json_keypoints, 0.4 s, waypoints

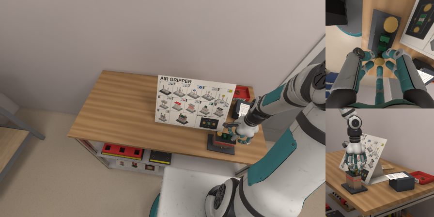R 408 -120 135, 0 0 -100, 74 -68 0, 32, tips 0 -24 146, 22 -7 146, 14 19 146, -14 20 146, -22 -8 146. Base. Camera 13 198 867, 56 9 -82, 16 -99 0
{"arm": {"points": [407.9, -119.9, 255.5, 388.5, -102.7, 135.5, 426.7, -137.7, 135.5], "thumb": [0.0, -24.0, 146.4], "index": [22.3, -7.2, 146.3], "middle": [14.2, 18.9, 146.2], "ring": [-13.9, 19.6, 146.3], "little": [-22.4, -7.6, 146.3]}, "base": [0.0, 0.0, 0.000]}

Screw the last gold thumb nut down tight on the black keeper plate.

{"arm": {"points": [407.6, -119.8, 255.8, 381.9, -123.3, 135.9, 433.1, -117.4, 135.8], "thumb": [0.0, -24.1, 146.3], "index": [21.8, -7.3, 146.6], "middle": [14.3, 19.0, 146.2], "ring": [-13.8, 19.6, 146.3], "little": [-22.3, -7.5, 146.3]}, "base": [-0.5, -0.4, -0.001]}
